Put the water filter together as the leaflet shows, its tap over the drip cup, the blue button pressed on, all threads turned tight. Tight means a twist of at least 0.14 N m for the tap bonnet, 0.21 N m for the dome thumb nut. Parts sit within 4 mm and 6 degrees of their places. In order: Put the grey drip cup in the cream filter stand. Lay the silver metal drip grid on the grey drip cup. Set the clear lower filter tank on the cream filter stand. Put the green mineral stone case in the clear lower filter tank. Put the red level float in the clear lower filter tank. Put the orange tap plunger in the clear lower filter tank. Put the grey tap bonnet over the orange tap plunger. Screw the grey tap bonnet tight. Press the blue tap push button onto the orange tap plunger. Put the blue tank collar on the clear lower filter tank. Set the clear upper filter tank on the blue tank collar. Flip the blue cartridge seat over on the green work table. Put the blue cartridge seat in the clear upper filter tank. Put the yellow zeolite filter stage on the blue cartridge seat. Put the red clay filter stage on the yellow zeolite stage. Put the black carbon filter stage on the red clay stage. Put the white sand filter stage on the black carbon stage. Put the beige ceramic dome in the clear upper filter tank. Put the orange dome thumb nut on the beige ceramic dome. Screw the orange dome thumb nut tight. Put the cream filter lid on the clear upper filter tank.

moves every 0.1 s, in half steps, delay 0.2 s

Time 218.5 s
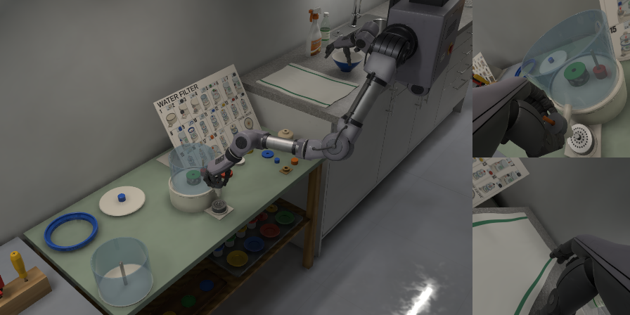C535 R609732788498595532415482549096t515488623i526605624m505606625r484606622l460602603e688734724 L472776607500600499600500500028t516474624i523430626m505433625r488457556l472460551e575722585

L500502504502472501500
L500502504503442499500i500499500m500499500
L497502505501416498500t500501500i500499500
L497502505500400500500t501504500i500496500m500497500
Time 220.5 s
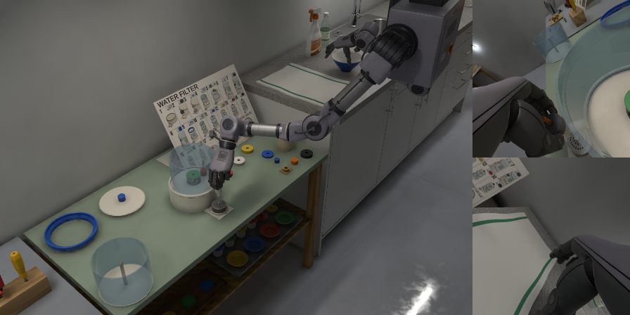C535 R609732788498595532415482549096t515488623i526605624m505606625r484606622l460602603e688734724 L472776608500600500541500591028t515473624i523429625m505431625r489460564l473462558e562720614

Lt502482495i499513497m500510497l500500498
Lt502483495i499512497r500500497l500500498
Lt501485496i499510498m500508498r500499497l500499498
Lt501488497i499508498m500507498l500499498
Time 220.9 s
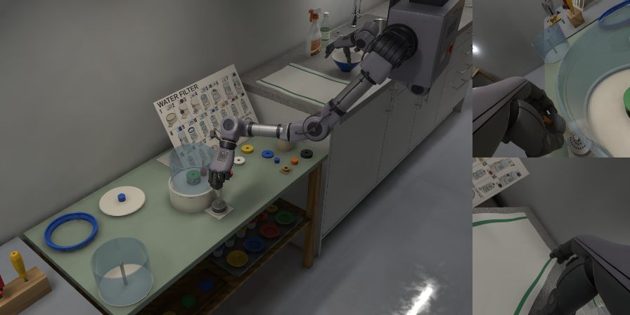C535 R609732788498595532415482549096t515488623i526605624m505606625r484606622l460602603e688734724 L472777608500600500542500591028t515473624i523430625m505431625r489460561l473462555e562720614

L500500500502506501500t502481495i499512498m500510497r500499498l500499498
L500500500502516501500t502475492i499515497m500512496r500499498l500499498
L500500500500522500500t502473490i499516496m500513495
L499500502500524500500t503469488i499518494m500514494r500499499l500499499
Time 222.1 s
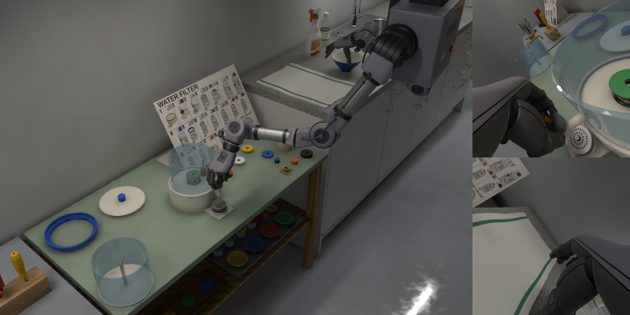C535 R610732788498595532415482549096t515488623i526605624m505606625r484606622l460602603e688734724 L472776608500600500564500577027t518473624i523430625m505432625r488457555l472460551e568723607

Lt501500500i500501500m500501500
Lt500501500i500499500m500499500
L499498502
Lt499500500m500499500
L499498502t499501500i500499500
L500494500t499505500i500496500m500496500
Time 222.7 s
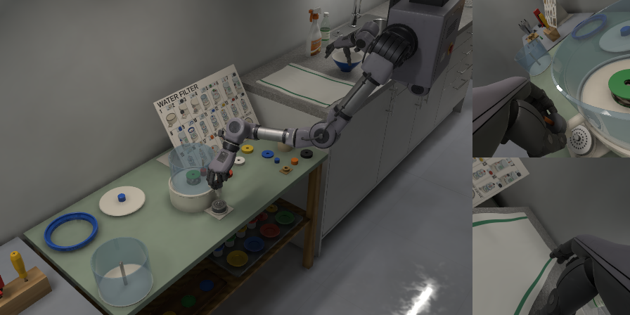C535 R610732788498595532415482549096t515488623i526605624m505606625r484606622l460602603e688734724 L472776608500600500565500576031t519475624i523428626m505430625r488457555l472460551e568723607

L500488500t498507500i501494500m500493500r500502504l500501504
L500466500t498505500i500496500m500493499r500503506l501503505
L500446500i500500499m500498500r500502507l501502506
L503438504500504500500t499500500i500502500m500501500r500501506l500501505
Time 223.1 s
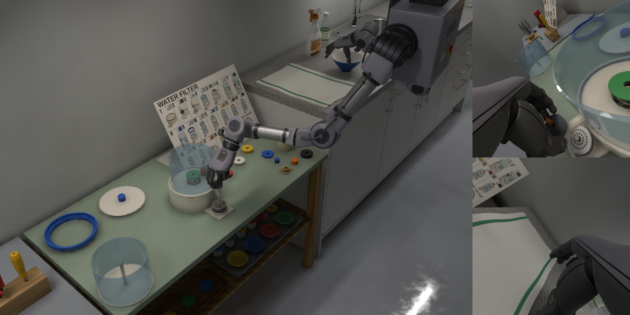C535 R610732788498595532415482549096t515488623i526605624m505606625r484606622l460602603e688734724 L472774608500600500565500576041t517480624i523423626m505425625r488458557l472461553e568723607

L509444509501510498500t499500500i500502500r500501505
L523460525497526496500l500500502
L537474543496544496500m500501500
L551492559496558496500
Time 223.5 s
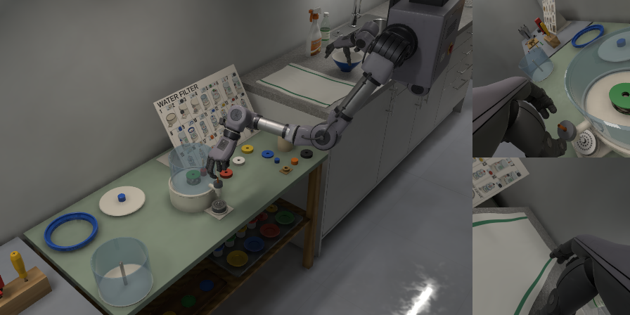C535 R609732788498595532415482549096t515488623i526605624m505606625r484606622l460602603e688734724 L473762610500600500569500573042t516481624i523425625m505424625r489460565l473462559e568723604

L560502568497566496500
L561514571499566497500
L559522574500568496500
L559530579503568495500
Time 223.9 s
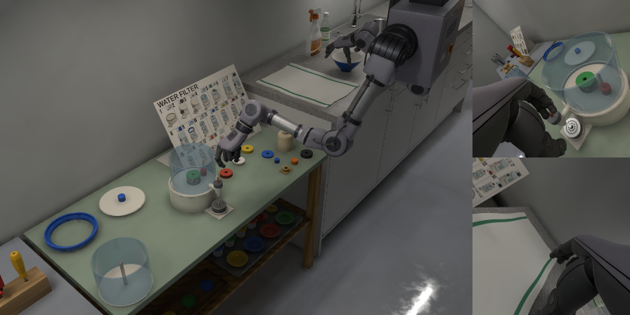C535 R610732788498595532415482549096t515488623i526605624m505606625r484606622l460602603e688734724 L484761622502600496592500539041t515481624i523425625m505425625r489460566l473462559e578728601

L557536582504568496500
L559542588506568496500
L561546593508570497500
L563548594508568497500
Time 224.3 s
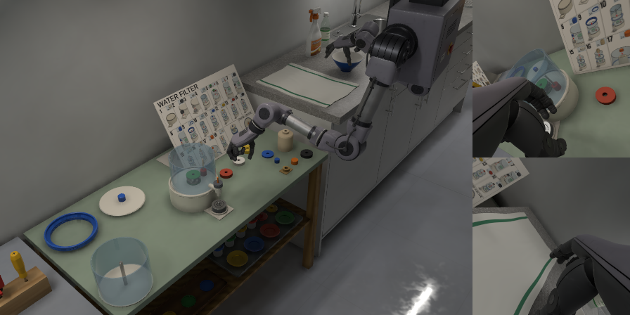C535 R609732788498595532415482549096t515488623i526605624m505606625r484606622l460602603e688734724 L496767638503600496600497491041t515481624i523425625m505425625r489460566l473462559e590733602

L565550595508570497500
L564548592506570496500
L562548591504570496500
L559548588504568497500
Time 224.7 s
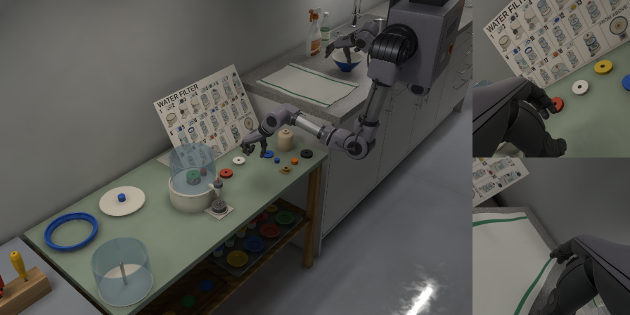C535 R610732788498595532415482549096t515488623i526605624m505606625r484606622l460602603e688734724 L509776657503600499584497445041t515481624i523425625m505425625r489460566l473462559e599735608

L557546582503568499500
L556548577500570500500
L551546572502568501500
L546544565504564502500
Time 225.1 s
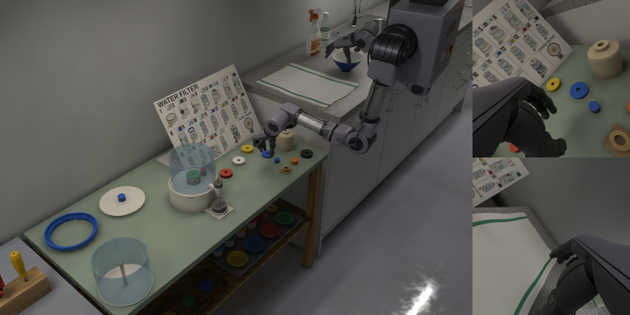C535 R610732788498595532415482549096t515488623i526605624m505606625r484606622l460602603e688734724 L522786674503600498548497412041t515481624i523425625m505425625r489460566l473462559e602736618

L540542554504554502500
L530542539504540502500
L519536525504526502500
L508522511502514501500
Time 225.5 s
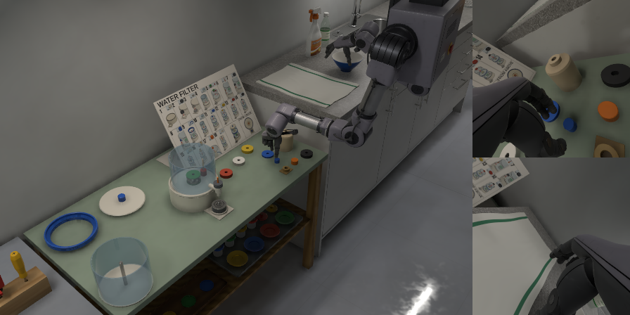C535 R609732788498595532415482549096t515488623i526605624m505606625r484606622l460602603e688734724 L531795686501600498507498400041t515481624i523425625m505425625r489460566l473462559e600735627

L503510504
L500502500
hold
hold
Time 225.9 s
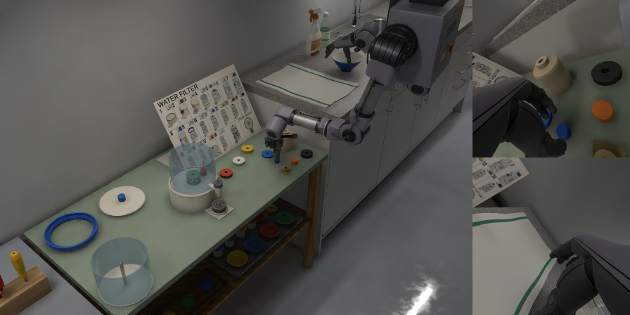C535 R609732788498595532415482549096t515488623i526605624m505606625r484606622l460602603e688734724 L532799689500600500498500400041t515481624i523425625m505425625r489460566l473462559e599734630

hold
hold
L499500497
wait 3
L502516501t500499500i500502500m500502500
L502530501t500495500i499506500m500505500
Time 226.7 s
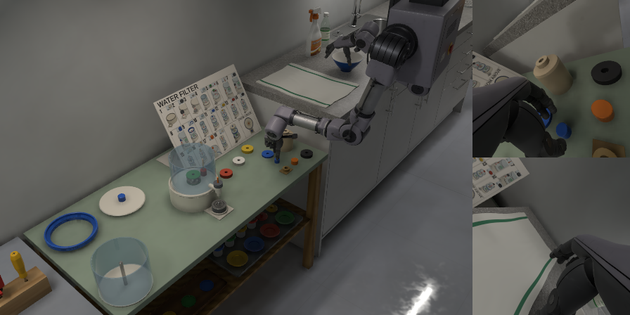C535 R609732788498595532415482549096t515488623i526605624m505606625r484606622l460602603e688734724 L532799688500600500498500400041t515481624i523425625m505425625r489460566l473462559e599734629

L502534501t500492500i499509500m500508500
L500528500t500490500i499510500m500510500
L500516500t500494500i499506500m500505500
Li500504500m500504500
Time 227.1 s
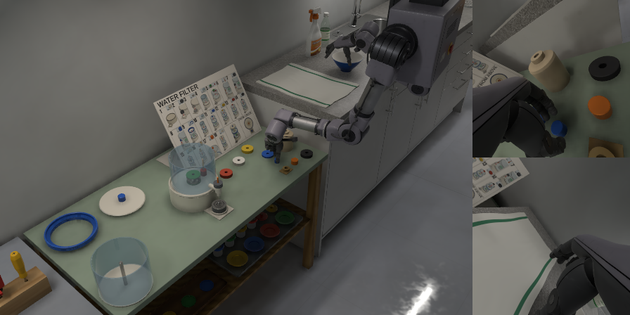C535 R610732788498595532415482549096t515488623i526605624m505606625r484606622l460602603e688734724 L533804688500600499498499400032t515477624i523430626m505430625r489460566l473462559e598734630

L500500500i500501500m500501500
Lt501487497i499508498m500507498r500499499l500500499
Lt502476492i499513496m500511495r500500497l500500497
Lt502478492i499512496
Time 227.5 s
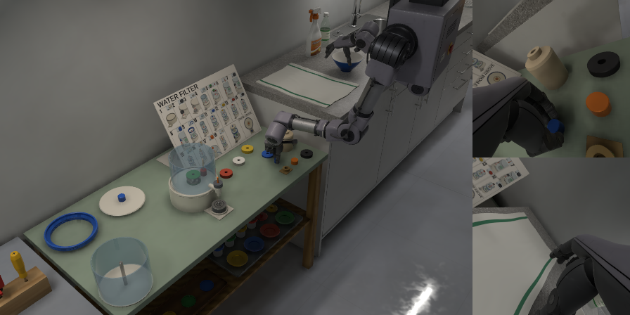C535 R609732788498595532415482549096t515488623i526605624m505606625r484606622l460602603e688734724 L532806688500600500498500400021t515472624i522436626m505436625r489460566l473462559e597733630

L498496499500498500500t502478492i499512496m500511495r500500497
L494478490500492500500t504467484i499518492m500517491r500500497l500500498
L485456477499484497500t505464481i498520491m500519490r500500497l500500498
L466440447497464496500t505461480i498523491m500521490r500500497l500500498
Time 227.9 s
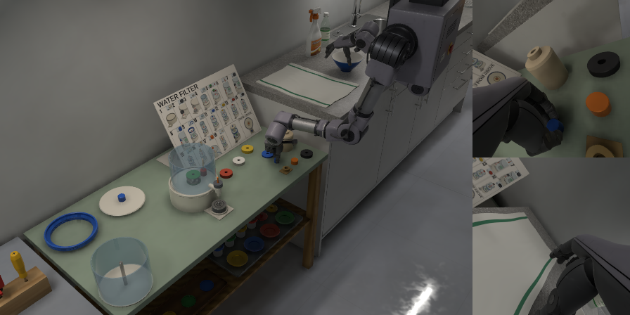C535 R609732788498595532415482549096t515488623i526605624m505606625r484606622l460602603e688734724 L532806688500600500499500400016t515469624i522438625m505438625r489460563l473462556e597733630

L448436421498446495500t506459478i498524490m500523489r500499497l500499498
L437436402500434496500t507455474i498527488m500525487l500499498
L435442401501434498500t508453471i498527487m500526485r500499498l500499498
L433442397500434500500t509453471r500499498l500499498
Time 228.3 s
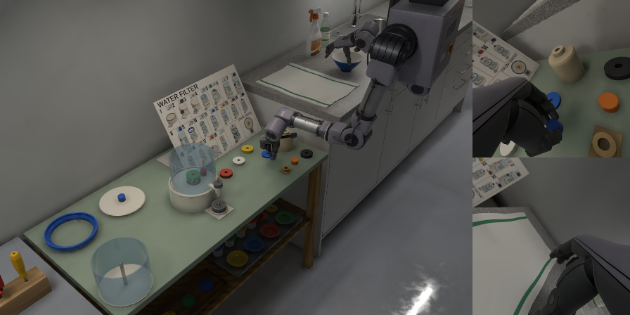C535 R609732788498595532415482549096t515488623i526605624m505606625r484606622l460602603e688734724 L526795679503600499523498403015t514468623i522439625m505438625r489460559l473462554e599735621

L434446400500440500500
L434446395497442501500
L437446397497446501500r500499499l500499499
L438446395495446502500
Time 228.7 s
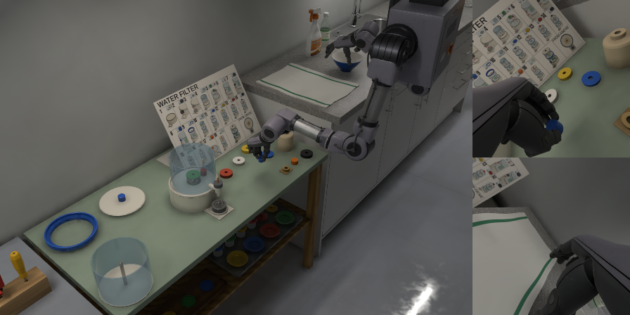C535 R610732788498595531415482549096t515488623i526605624m505606625r484606622l460602603e688734724 L512783658504600501563498423014t513468623i522440625m505438625r488458557l472461552e597735604

L440448396492448503500
L439450398490448502500
L436450399490446502500
L426454405494440504500
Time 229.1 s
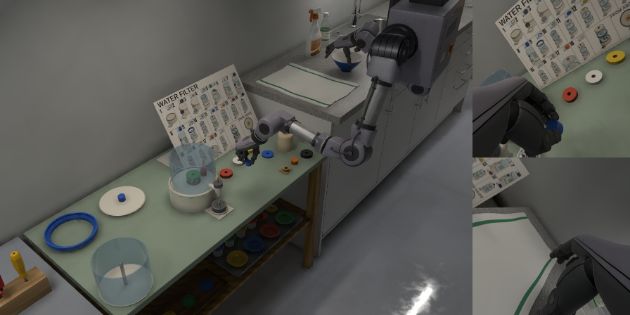C535 R609732788497595531415482549096t515488623i526605624m505606625r484606622l460602603e688734724 L499772636503600499588497452014t513468623i522440625m505438625r488457556l472460551e591730588

L417460412498436504500
L418474428502438505500
L427488446504444504500
L446504469506458505500t511453471
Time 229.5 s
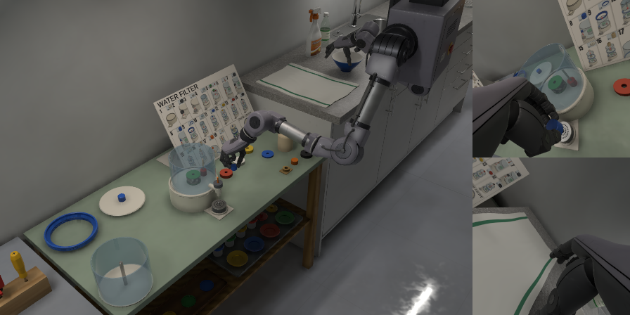C535 R610732788498595531415482549096t515488623i526605624m505606625r484606622l460602603e688734724 L484762617502600496600497492014t513468623i522440625m505438625r488457556l472460551e580723580

L464514482505474503500
L481514493502486501500
L494508499
hold
